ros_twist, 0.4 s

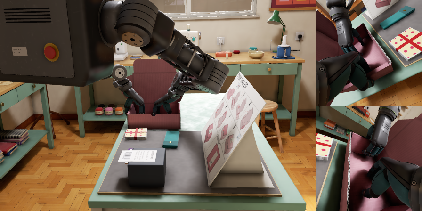R 563 -110 837, 1 0 -100, 24 97 0, 43, tips 16 17 124, 21 73 125, 4 77 125, -12 78 122. L 518 25 853, -9 24 -97, -36 90 25, 18, tips 15 -30 123, 20 -62 123, 5 -65 123, -12 -64 120. Base. Camera -751 -615 1362, 88 35 -31, 36 -93 -3

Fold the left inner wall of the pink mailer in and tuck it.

right_twist: {linear: {x: 0.000, y: 0.000, z: 0.000}, angular: {x: 0.00, y: 0.00, z: 0.00}}
right_gripper: {position: 0.044}
right_thumb: {thumb_x: 0.000, thumb_y: 0.000, thumb_z: 0.000}
right_index: {index_x: 0.000, index_y: 0.000, index_z: 0.000}
right_middle: {middle_x: 0.000, middle_y: 0.000, middle_z: 0.000}
right_ring: {ring_x: 0.000, ring_y: 0.000, ring_z: 0.000}
left_twist: {linear: {x: -0.002, y: 0.009, z: -0.001}, angular: {x: 0.00, y: 0.00, z: 0.00}}
left_gripper: {position: 0.000}
left_thumb: {thumb_x: 0.000, thumb_y: 0.000, thumb_z: 0.000}
left_index: {index_x: 0.001, index_y: 0.002, index_z: 0.000}
left_middle: {middle_x: 0.000, middle_y: 0.000, middle_z: 0.000}
left_ring: {ring_x: 0.000, ring_y: 0.003, ring_z: -0.002}
cmd_vel: {linear: {x: 0.000, y: 0.000}, angular: {z: 0.000}}
